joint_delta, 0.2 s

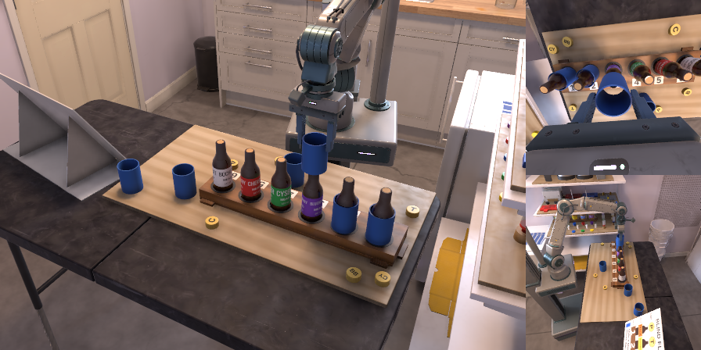R joints -33 27 -48 82 21 79 2, 583 10 260, 1 1 -100, -29 -96 -1, 58. Torso joints 547. Base. Camera 1541 107 851, -79 -18 -58, -21 98 -1

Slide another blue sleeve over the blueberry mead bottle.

R497511506546510447489490 B500500500
